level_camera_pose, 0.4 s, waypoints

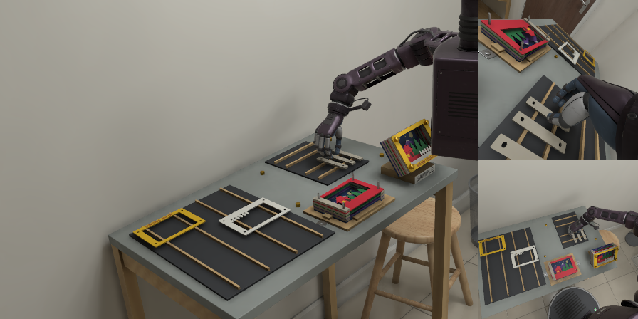R 193 782 1664, 4 100 -5, -74 -1 -67, 21, tips 13 22 104, 17 56 105, 3 57 106, -11 57 102, -23 58 92. Base. Camera 834, -5 42 91, 99 11 0
R548696666504600495426499433021t500500500i500500500m500500500r500500500l500500500 B500500500

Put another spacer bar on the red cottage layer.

R549703666503600496426500433021
